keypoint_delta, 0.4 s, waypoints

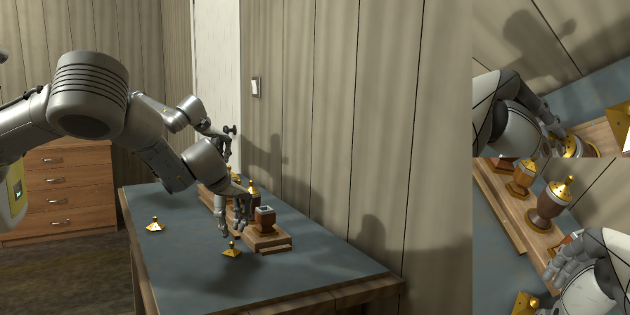R -17 384 919, 0 100 0, 64 0 77, 35, tips 14 25 134, 26 76 135, 6 76 135, -11 43 71. L -60 314 1361, 0 100 0, -82 0 -58, 4, tips 16 -37 134, 26 -54 136, 7 -61 136, -11 -46 60. Base. Camera 1295, 0 21 98, 100 1 0

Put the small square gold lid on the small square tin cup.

R500507500500500501500500501t500500500i500499500m500499500r500500499 L499500500505499503497499497t499492498i499502499m500506498r500500500 B500500500
